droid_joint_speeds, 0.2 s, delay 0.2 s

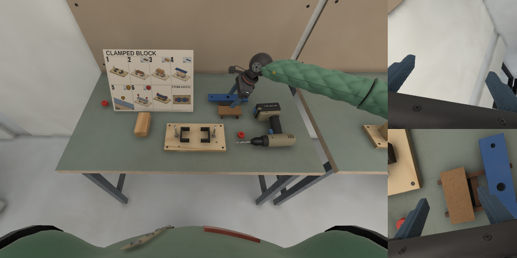R joints 65 50 -81 102 -94 65 -40, 752 -181 889, 1 38 -93, 100 -3 0, 76. L joints -18 78 61 115 72 -98 -128, 553 744 1417, 62 23 -75, -60 75 -27, 110. Torso joints 765. Base. Head 0 54. Camera 133 3 1514, 58 0 -82, 0 -100 0

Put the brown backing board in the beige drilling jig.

[0.00, 0.00, 0.00, 0.00, 0.00, 0.00, 0.00, 0.31, 0.00, 0.00, 0.00, 0.00, 0.00, 0.00, 0.00, 0.00, 0.000, 0.000, 0.000, 0.00, 0.00, 0.00]
